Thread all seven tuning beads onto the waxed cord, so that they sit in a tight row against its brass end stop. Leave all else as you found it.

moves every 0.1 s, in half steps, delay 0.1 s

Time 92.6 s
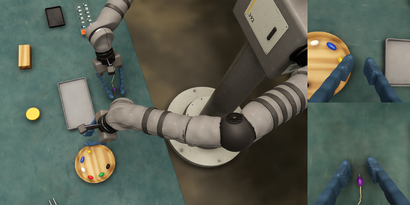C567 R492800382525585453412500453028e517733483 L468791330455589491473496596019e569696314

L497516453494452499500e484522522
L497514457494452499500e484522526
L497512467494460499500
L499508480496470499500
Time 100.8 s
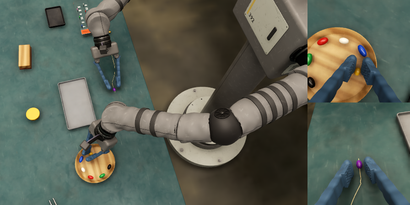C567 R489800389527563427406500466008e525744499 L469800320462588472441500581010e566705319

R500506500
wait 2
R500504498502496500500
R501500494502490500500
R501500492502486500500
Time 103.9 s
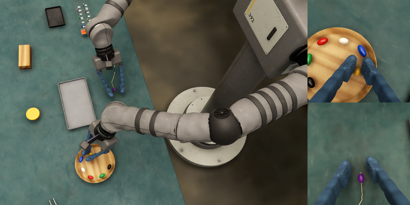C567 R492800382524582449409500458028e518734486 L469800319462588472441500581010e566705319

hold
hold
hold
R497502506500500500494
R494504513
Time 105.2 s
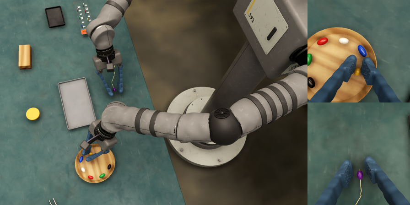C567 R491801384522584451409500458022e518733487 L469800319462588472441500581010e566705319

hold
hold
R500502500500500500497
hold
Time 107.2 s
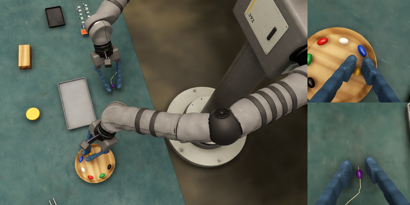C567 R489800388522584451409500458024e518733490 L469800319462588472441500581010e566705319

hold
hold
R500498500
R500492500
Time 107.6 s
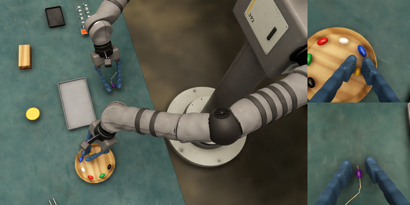C567 R489800388523585452409500458024e518733490 L469800319462588472441500581010e566705319

hold
hold
hold
hold
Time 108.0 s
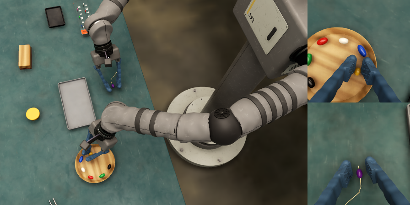C567 R489800388523585452409500458024e518732490 L469800320462588472441500581010e566705319

R500500498506500503500
R503500494511502506500
R506502489521504509500
R506506487526506512500
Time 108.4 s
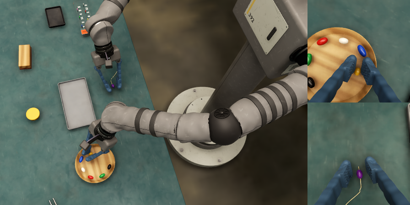C567 R489800388520588456409500459024e517730488 L469800320462588472441500581010e566705319

R508510487530506513500
R506512489530506513500
R503512492527504510500
R501510496519504509476
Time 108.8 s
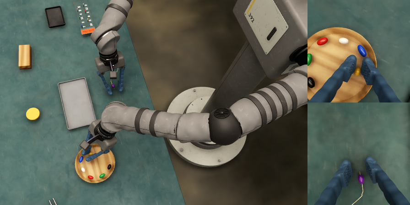C567 R490801386512595471408500462024e515725480 L469800320462588472441500581010e566705319

R500510498511502506500
hold
R500510498
hold
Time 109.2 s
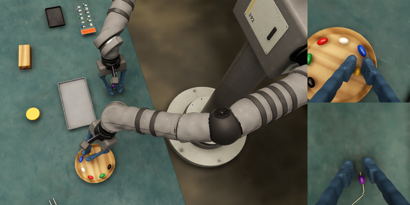C567 R490802386510597476407500462000e515724477 L469800319462588472441500581010e566705319

hold
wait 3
R503502494498498500500
R506500491496496499500
R509498481494494497500
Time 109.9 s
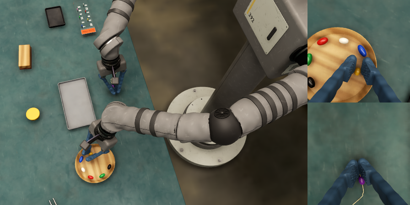C567 R490802386510597476407500462000e515724477 L469800320462588472441500581010e566705319

R514498476492492497500
R517498472492492497500
R517498472492490497500
R517498472492490497500
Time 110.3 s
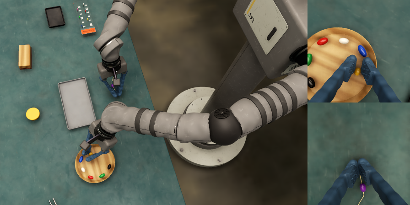C567 R492802382512595473409500458000e515725476 L469800319462588472441500581010e566705319

R517498472494490497500
R514498476494494497500
R509498481496496497512
R506500489
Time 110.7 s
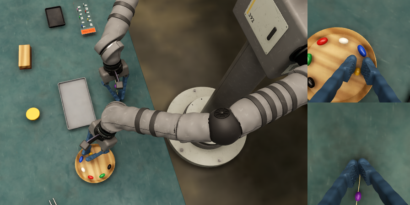C567 R495801377515594470411500454000e515726473 L469800320462588472441500581010e566705319

R503500494498498500500
hold
hold
hold
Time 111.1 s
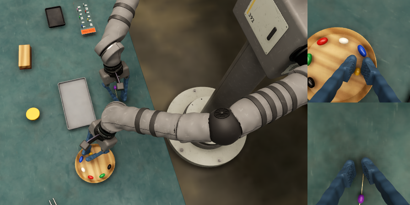C567 R496801376516594469412500453012e516727473 L469800320462588472441500581010e566705319

hold
hold
R500500498
R503498496
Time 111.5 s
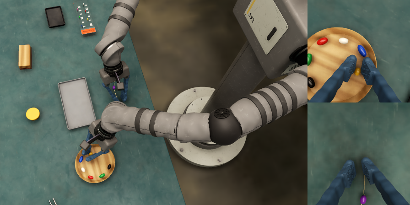C567 R496801376516594469412500453012e516727473 L469800320462588472441500581010e566705319

R503494492
R506492489
R504490490500500500522
R500490498496500497500
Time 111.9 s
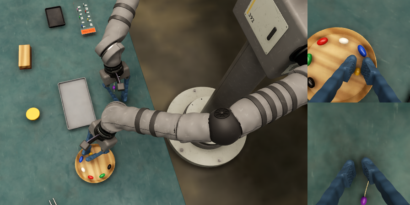C567 R496800375516594469412500453012e515726472 L469800319462588472441500581010e566705319

R494490511492500497500
R488494526487500494500
R482498536481500491500
R477500541480500489500
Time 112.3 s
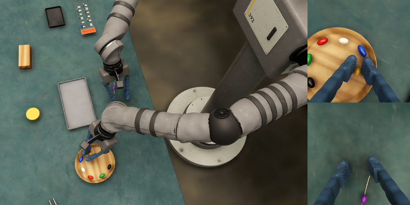C567 R495799377518592465412499453034e516727477 L469800320462588472441500581010e566705319

R477502543480500489500
R480502537483500491500
R485504530487500492500
R491502517
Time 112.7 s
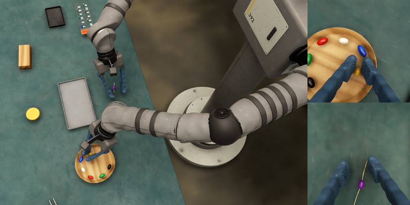C567 R492799384523586455412499453034e517731485 L469800320462588472441500581010e566705319

hold
R500500502498500500500
hold
hold
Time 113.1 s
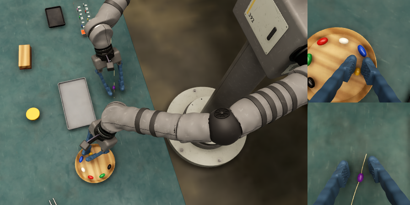C567 R491800385525585453412500453034e517732487 L469800319462588472441500581010e566705319

hold
R498500498502506500500
R499500494504512501500
R497502491508520501500
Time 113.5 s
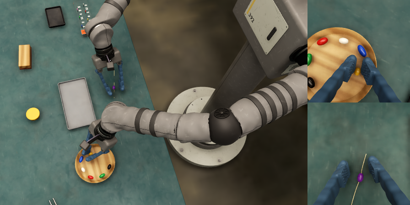C567 R491800385523585453411500455034e517732487 L469800320462588472441500581010e566705319

R496504489510526504500
R495508491512530504500e502504500
R497510493512530504500
R499510496510526504500
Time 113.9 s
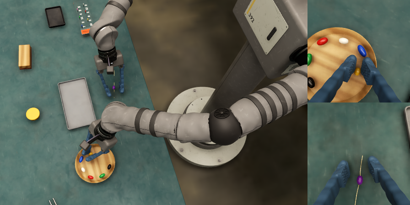C567 R490801383515588455405501470034e517732487 L469800320462588472441500581010e566705319

R498508498506518503466
R498510500
R500512500502504500500
hold
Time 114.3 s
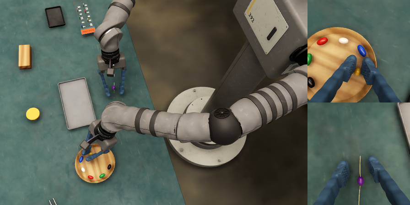C567 R490801383510590457403500477025e517732487 L469800320462588472441500581010e566705319

hold
hold
hold
hold
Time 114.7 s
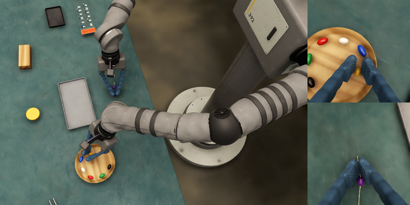C567 R490801383510590457402500478000e517732487 L469800320462588472441500581010e566705319

hold
R503502496498494500500
R506500491496488499500
R509498483494480497500
R512498478492474497500
